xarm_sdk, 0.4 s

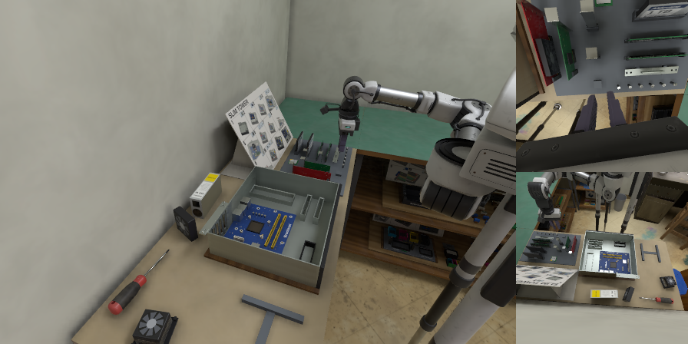R 618 -219 119, 1 0 -100, 52 -85 0, 19. Base. Camera 228 666 623, 56 -61 -56, -73 -68 0
arm.set_servo_cartesian([618.5, -218.9, 119.2, 179.9, -0.5, 31.4])
arm.set_gripper_position(146)
base.move(0.0, 0.0, 0.0)

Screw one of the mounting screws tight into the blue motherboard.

arm.set_servo_cartesian([622.0, -269.6, 78.3, 179.8, -0.3, 21.9])
base.move(0.0, -0.2, 0.0)
